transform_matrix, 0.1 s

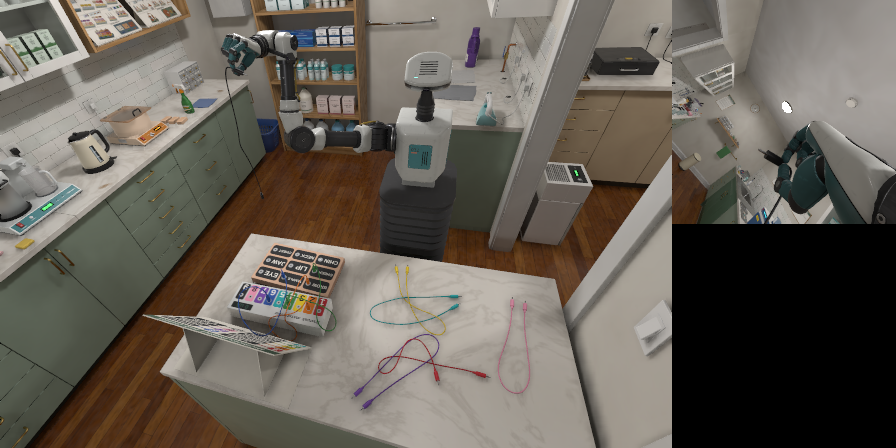R 370 -535 1627, 83 -30 -47, 54 23 81, 0, tips 17 37 106, 19 53 108, 7 45 63, -10 43 56, -22 42 51. Base. Camera 1200 54 1898, -68 -27 -68, -28 95 -9
matrix: 0.133 0.538 0.832 0.370 0.927 0.229 -0.296 -0.535 -0.350 0.811 -0.468 1.627; gripper: 0.000; thumb: 0.017 0.037 0.106; index: 0.019 0.053 0.108; middle: 0.007 0.045 0.063; ring: -0.010 0.043 0.056; little: -0.022 0.042 0.051
base: 0.000 0.000 0.000

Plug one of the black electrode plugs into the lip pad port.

matrix: -0.005 0.496 0.868 0.402 0.886 0.404 -0.226 -0.483 -0.463 0.769 -0.441 1.632; thumb: 0.018 0.043 0.103; index: 0.020 0.047 0.104; ring: -0.010 0.044 0.056; little: -0.021 0.041 0.051
base: 0.000 0.000 -0.001
